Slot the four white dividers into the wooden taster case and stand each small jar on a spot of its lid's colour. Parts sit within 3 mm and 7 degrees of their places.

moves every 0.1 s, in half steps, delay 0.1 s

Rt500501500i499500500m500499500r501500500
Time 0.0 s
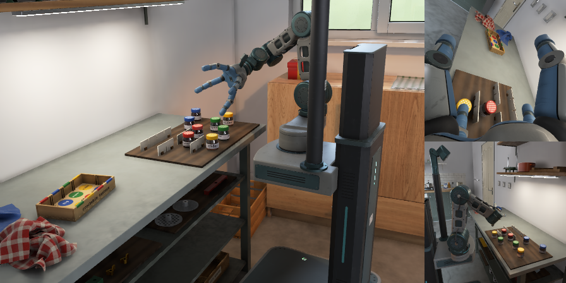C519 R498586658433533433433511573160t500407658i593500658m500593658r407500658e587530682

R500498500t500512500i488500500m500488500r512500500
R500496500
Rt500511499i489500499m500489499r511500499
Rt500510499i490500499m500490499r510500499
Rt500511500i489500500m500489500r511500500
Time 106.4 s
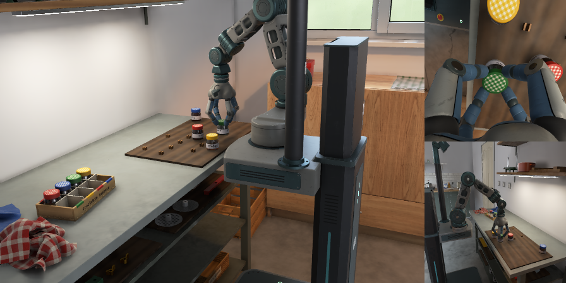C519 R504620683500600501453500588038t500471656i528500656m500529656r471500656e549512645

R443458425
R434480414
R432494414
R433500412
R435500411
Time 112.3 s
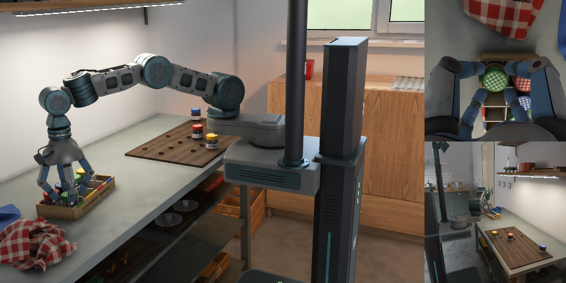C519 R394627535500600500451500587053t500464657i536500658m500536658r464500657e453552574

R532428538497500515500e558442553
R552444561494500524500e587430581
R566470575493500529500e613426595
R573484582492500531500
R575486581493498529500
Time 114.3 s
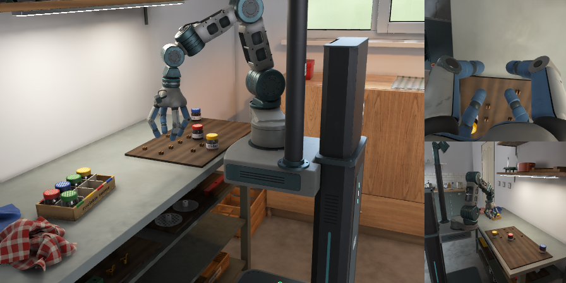C519 R459611615491600498457498590057t500462657i538500658m500538658r462500657e526512632

R567508582502502487500
R567512582502502490500
R567516582502502493500
R566518580502502496500
R566520580502502496500
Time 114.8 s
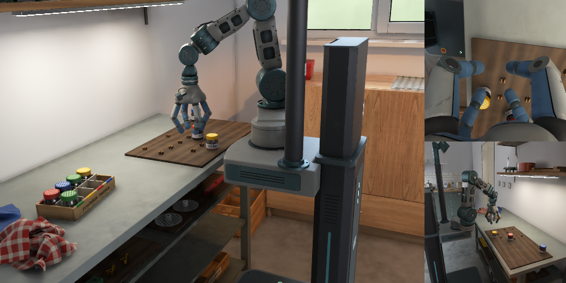C519 R478615637499600500458500591057t500462657i538500658m500538658r462500657e538511637

R565518579
R560518573502502499500
R548516556
R532510538
R517504520
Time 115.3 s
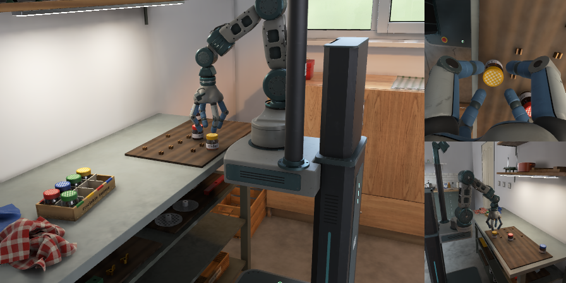C519 R493619656500600500459500591057t500462657i538500658m500538658r462500657e547511638

hold
hold
R499500498500502500500
hold
hold
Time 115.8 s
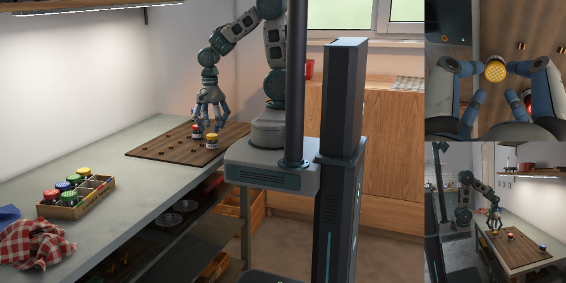C519 R494619657500600500460500592057t500462657i538500658m500538658r462500657e548511638

R498520501e477490510
R500538503t500506500i494500500m500494500r506500500
R501544502t500502500i497500499m500497499r502500499
R502538499t500506498i490500497m500490497r510500497
R500522500t500505500i495500500m500495500r505500500
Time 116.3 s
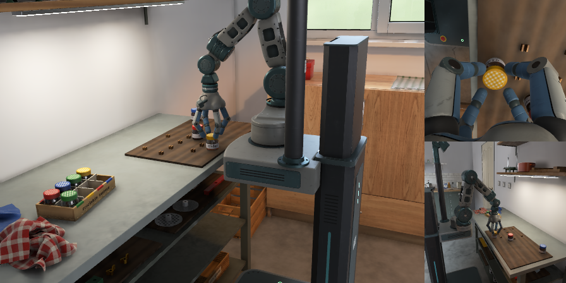C519 R494627657501600500460500592050t500465657i534500657m500534657r466500657e542510641

Rt500504501i497500501r503500501
Rt500502501i503500501m500498501r496500501
Ri498500499m500498499r502500499
Rt500507497i488500496m500489496r511500496
Rt500512494i480500492m500481491r520500492
R502496499t500514494i479500491m500478490r521500491
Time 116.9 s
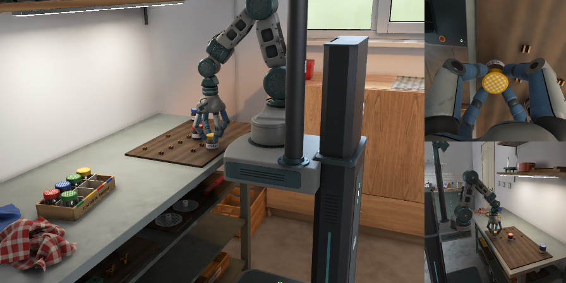C519 R494629657500600500460500592041t500470657i530500657m500529657r470500656e540511641

R499478498
R496456495t500512495
R484434485
R472422471500498500500
R454434450
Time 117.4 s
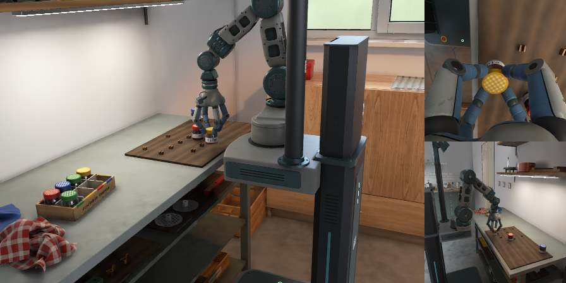C519 R493620656500600500460500592038t500471656i529500656m500528657r471500656e546509639

R440456433500498500500
R429480424
R427494421500498500500
R428500419
R430500421498498501500
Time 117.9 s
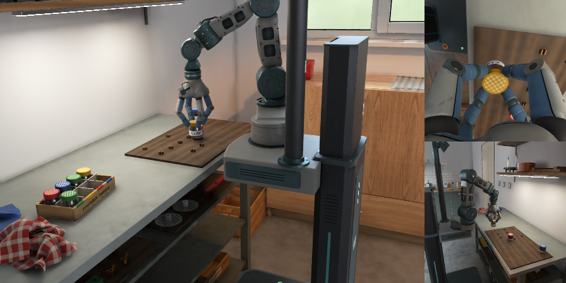C519 R477610639500600501458499591038t500471656i529500656m500528657r471500656e539509637

R430500421498496501500
R430498421
R428498419500498500500e430516473
R430500421
R430500421498498501500
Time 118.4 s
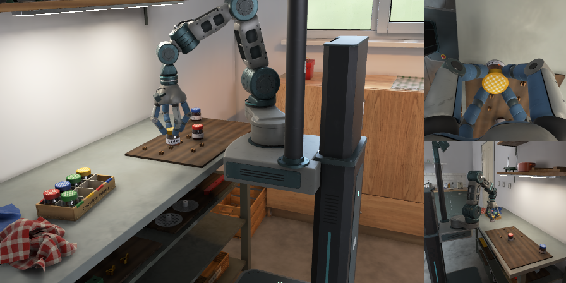C519 R458610617500600501457500590038t500471656i529500656m500528657r471500656e520511632

R427500421498496501500
R428500422
R428500422
R428500422498498501500
R430500421
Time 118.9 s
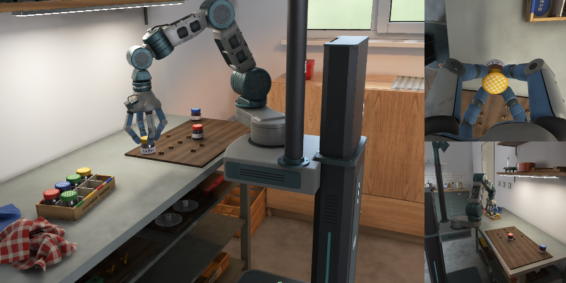C519 R439610595501600500455500589038t500471656i529500656m500528657r471500656e499516622

R430498421500498503500
R430498421500498503500e435536448
R430500421
R431500422500498500500
R430500421498496501500
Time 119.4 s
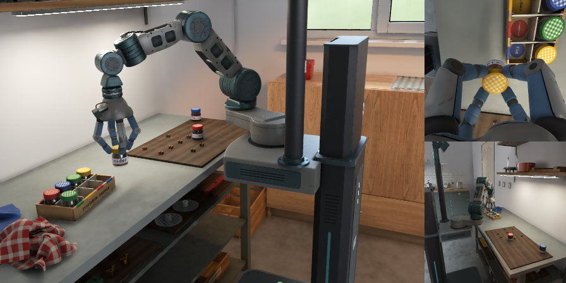C519 R420610574501600500453500589038t500471656i529500656m500528657r471500656e480525607

R428502419
R432504424500498503500
R436506428
R449508444
R466508463
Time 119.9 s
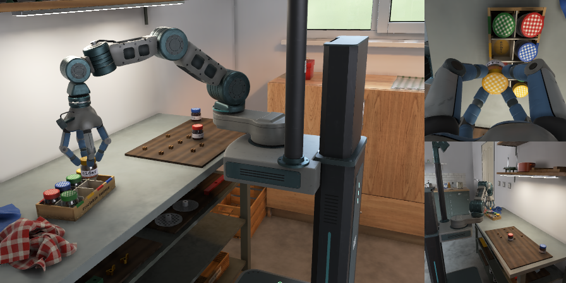C519 R402611553501600500452500587038t500471656i529500656m500528657r471500656e463536590

R484504482
hold
R500498500500498500500
Ri480501491m500478490r519501492
hold
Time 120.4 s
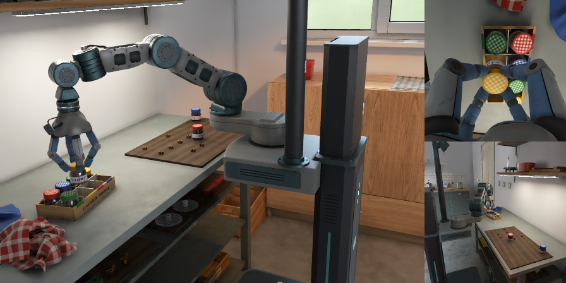C519 R398612547500600500451500587038t500471656i529500656m500528657r471500656e459539585

R501502502
R500514503
R498528504498500501500e497514505
R498542501e497522505
R501548502
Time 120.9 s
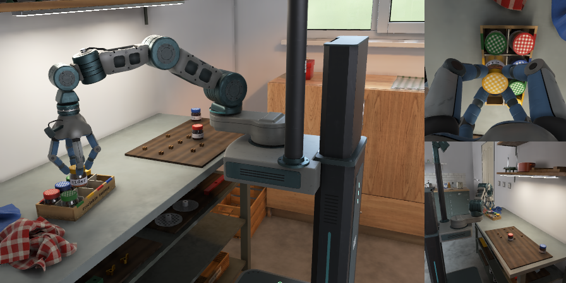C519 R397616548500600500451500587038t500471656i529500656m500528657r471500656e458540585

R500548500i480501491r519501492
R500546500i480501491r519501492
R501538502i480501491r519501492
R501528502t500509497i485501494m500483493r515501495
R500514500t500503499i495500498m500494498r505500498
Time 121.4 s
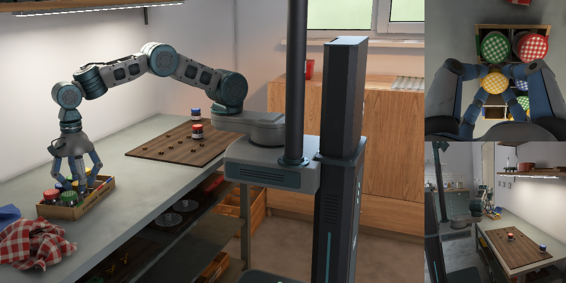C519 R397628548500600500451500587038t500471656i529500656m500528657r471500656e457545585

Rt500499500i501500500m500501500r499500500
Rt500497500i503500500m500503500r497500500
Rt500497500i503500500m500504500r496500500
hold
Ri502500500m500503500
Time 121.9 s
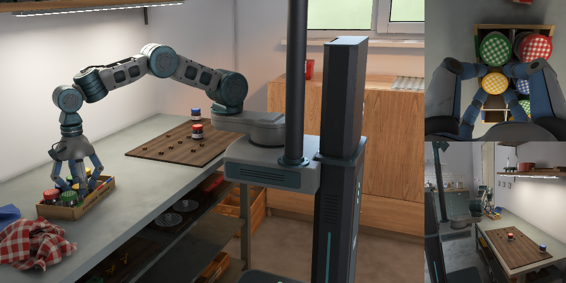C519 R397630548500600500451500587045t500467657i532500657m500532657r468500656e457546585

Rt500498500i503500500m500503500r498500500
Rr498500501
Rt500498501i503500501
Rm500501501
hold
Rt500499500r499500500
R500496500
R500478500
R502456506501500502500t500498500i502500500m500502500r498500500
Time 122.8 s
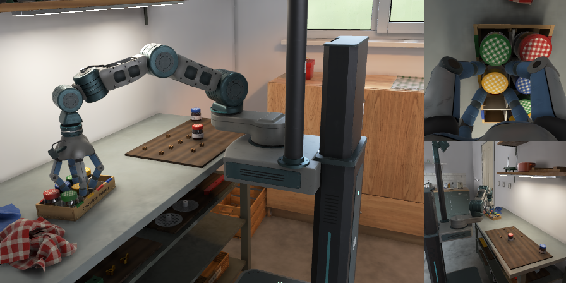C519 R397629548500600500451500587053t500464657i536500658m500536658r464500657e457546585

R514434522499500508500
R528426545499500517500
R544444570498500525500
R554470585499500530500
R559484594499498533500
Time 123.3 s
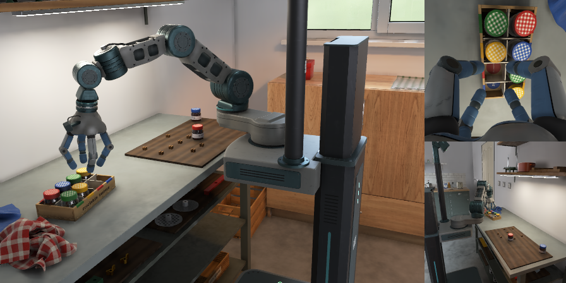C519 R404614559485599498451494587056t500462658i538500658m500537658r462500657e470533595

R561488596500498531500
R561492596501498526500
R559494594501498520500e593468563
R558496595503500513500e585474556
R558496595504500507500e574476550
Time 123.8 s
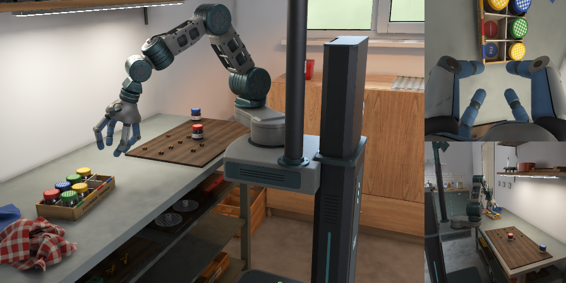C519 R418611585461592498453482586056t500462658i538500658m500538658r462500657e498519615

R555498595504500502500
R555500595505502496500
R555500595506504492500
R554500594508506488500
R554500594508506488500
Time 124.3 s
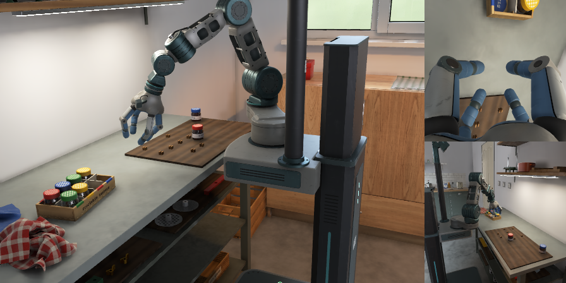C519 R433611611461592503454478586056t500462658i538500658m500538658r462500657e515513627

R555500595508504488500
R555500595507504489500
R555500595507504489500
R554502594507502489500
R554504594505502488500
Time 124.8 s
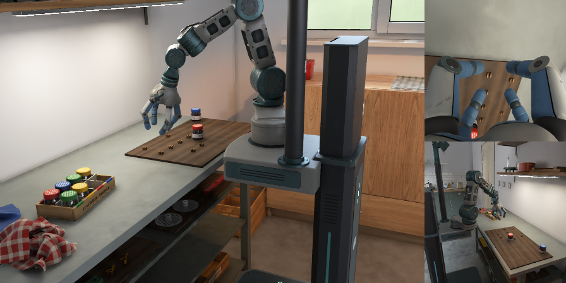C519 R448611636471595510455477586056t500462658i538500658m500538658r462500657e527511634

R555506595504502486500
R553508596501502486500
R552512595498502486500
R552516595495500485500e508514528
R552518595493500485500e497516534
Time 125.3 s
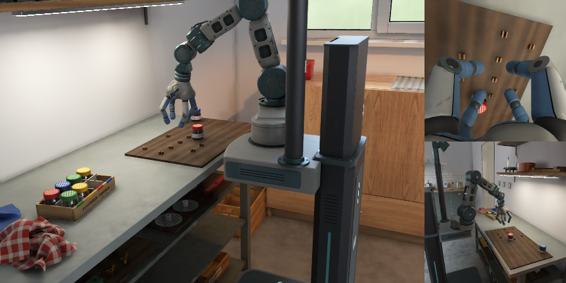C519 R462613662483598511453482586056t500462658i538500658m500538658r462500657e533510640

R554518594491500484500e491516539
R550520592491500484500
R550520586491500484500
R540516568492500488500
R525512547495500491500
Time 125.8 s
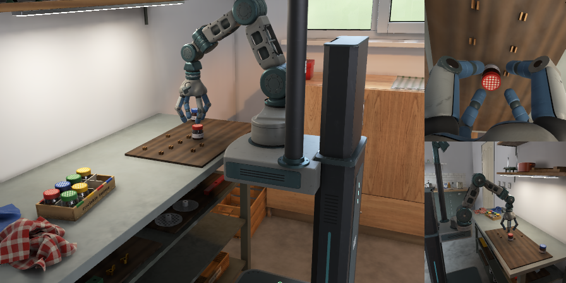C519 R476619686497600502451497587056t500462658i538500658m500538658r462500657e530515651

R511506522
hold
R500498500
hold
hold
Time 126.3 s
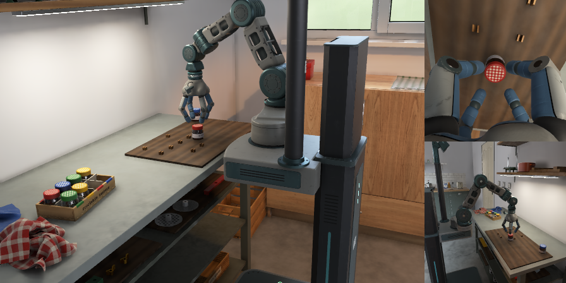C519 R479620691500600501451499587056t500462658i538500658m500538658r462500657e529517655

hold
R500520500500502500500
R500538500t500506500i494500500m500493500r506500500
R500544500497500500500t500502499i497500499m500497499r502500499
R500536500t500506498i490500497m500489497r510500497
R500522500500500500500t500505500i495500500m500494500r505500500
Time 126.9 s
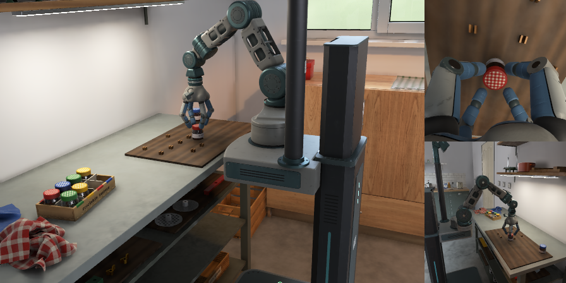C519 R479627691500600499451501587049t500465657i534500657m500534657r465500657e526519657

Rt500503501m500496501r503500501
Rt500499501i503500501m500503501r496500501
Rt500503498i494500497m500493497r506500497
Rt500509496i485500494m500484493r515500494
Rt500515494i476500490m500476489r524500490
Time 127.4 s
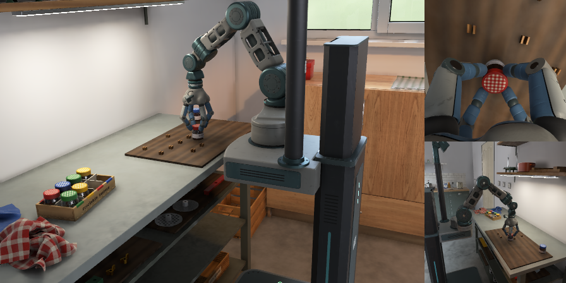C519 R479629691500600500452500587041t500469657i530500656m500529657r470500656e525519657

R500494500i479500491m500478490r521500491
R499476498
R496454495
R489432481
R476420463
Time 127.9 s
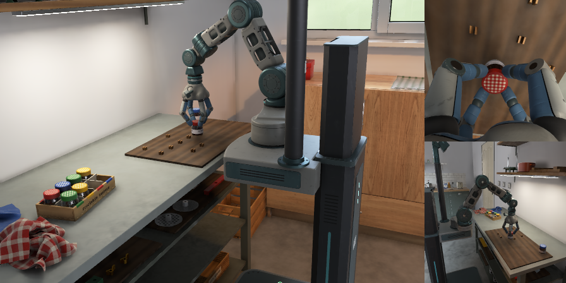C519 R478622690500600500452500587038t500470656i528500656m500528656r471500656e527518656

R462434437
R450458419
R445482411
R442494408
R442500408e471504478
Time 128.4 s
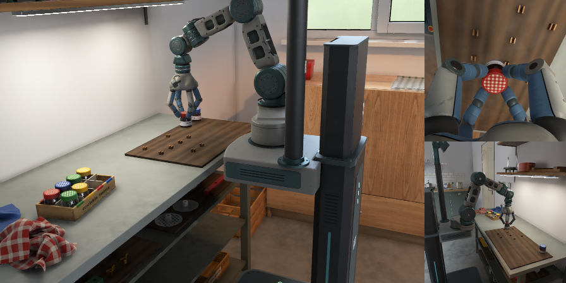C519 R467610671500600500452500588038t500470656i528500656m500528656r471500656e527513647

R442500408
R444500406
R442500405
R442500405
R442498408
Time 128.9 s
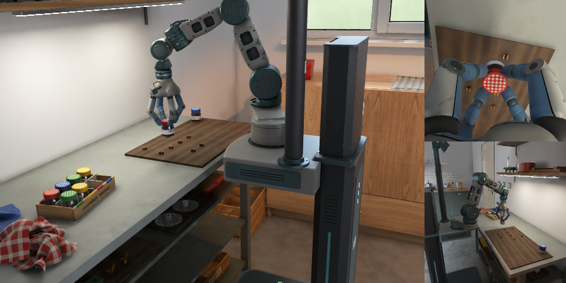C519 R451610645500600500452500588038t500470656i528500656m500528656r471500656e517514640

R442498408
R442500408
R442500408
R442498408e446518465
R444498406e446522462
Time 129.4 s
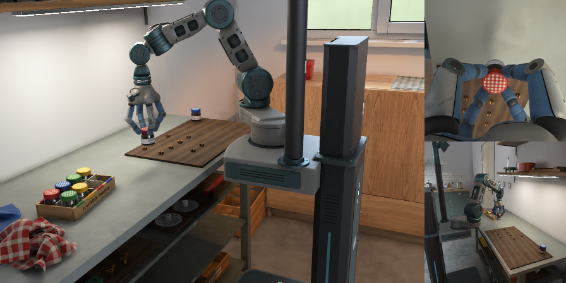C519 R436610620501600500452500588038t500470656i528500656m500528656r471500656e503516632

R445500408e444522459
R442500408
R442500408
R442498408
R444498406
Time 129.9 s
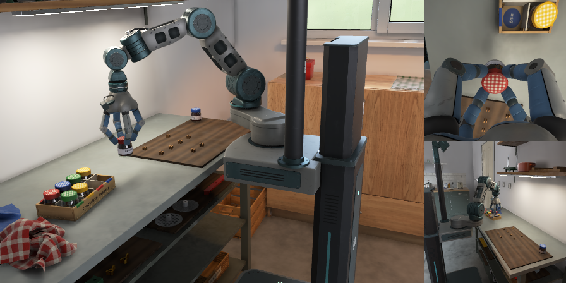C519 R421610595501600500452500588038t500470656i528500656m500528656r471500656e487522620

R442500408
R442500408
R445502411
R448506415e446540440
R458508433
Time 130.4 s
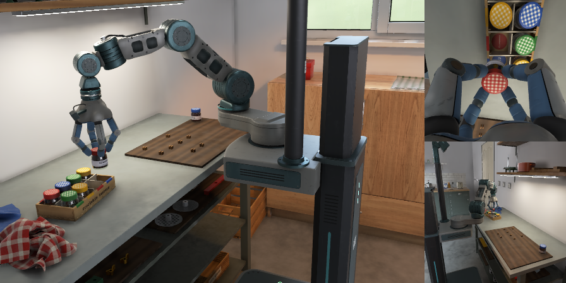C519 R406610570501600500452500588038t500470656i528500656m500528656r471500656e470530603

R472508455
R487504479
R496502493
hold
R501498502
